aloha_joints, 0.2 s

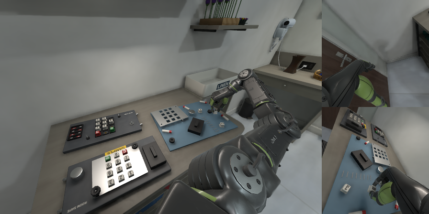R joints 115 117 -88 59 105 -103 -82, 132 -703 68, 0 0 -100, 86 51 0, 5, tips 15 32 124, 16 60 125, 7 44 67, -10 40 59, -21 39 53. L joints 16 87 22 110 88 -92 19, 383 443 227, 0 0 -100, -100 0 0, 96, tips 15 12 123, 21 -106 124, 4 -106 125, -13 -107 122, -28 -104 102. Torso joints 290. Base. Head -54 35. Camera 70 -73 476, 48 -66 -58, -81 -58 0
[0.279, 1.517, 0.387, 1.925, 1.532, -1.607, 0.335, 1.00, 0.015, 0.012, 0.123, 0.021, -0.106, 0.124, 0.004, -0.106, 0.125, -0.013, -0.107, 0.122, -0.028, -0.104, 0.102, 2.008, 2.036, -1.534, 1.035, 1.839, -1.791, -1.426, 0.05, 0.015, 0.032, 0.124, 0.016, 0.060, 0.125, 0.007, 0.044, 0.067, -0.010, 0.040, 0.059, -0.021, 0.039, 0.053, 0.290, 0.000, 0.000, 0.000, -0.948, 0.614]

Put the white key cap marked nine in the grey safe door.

[0.278, 1.518, 0.387, 1.925, 1.532, -1.606, 0.335, 1.00, 0.015, 0.012, 0.123, 0.021, -0.106, 0.124, 0.004, -0.106, 0.125, -0.013, -0.107, 0.122, -0.028, -0.104, 0.102, 2.018, 2.062, -1.542, 1.243, 1.877, -1.760, -1.275, 0.00, 0.016, 0.042, 0.121, 0.018, 0.050, 0.122, 0.007, 0.044, 0.065, -0.010, 0.041, 0.057, -0.021, 0.040, 0.053, 0.290, 0.000, 0.000, 0.000, -0.947, 0.614]
